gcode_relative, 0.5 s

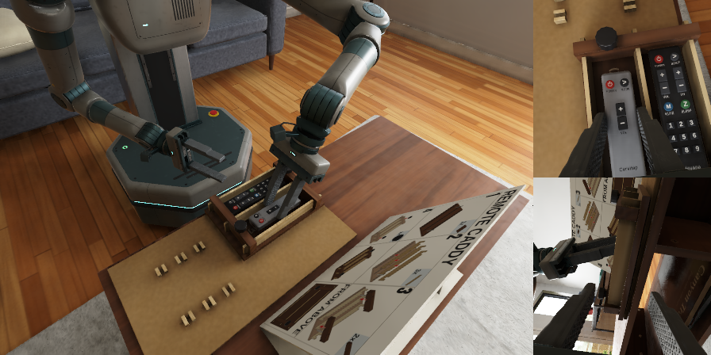R 407 -49 451, 93 37 0, 0 -1 -100, 69. L 616 -21 473, 1 -40 -92, -100 -1 -1, 40. Camera 915 -307 1014, -52 44 -73, 62 79 3

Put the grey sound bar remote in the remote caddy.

T1 G91 G1 X-0.1 Y0.0 Z0.0
T2 G91 G1 X-31.4 Y-0.5 Z0.1 A0.0 B0.0 C0.0 S29.8
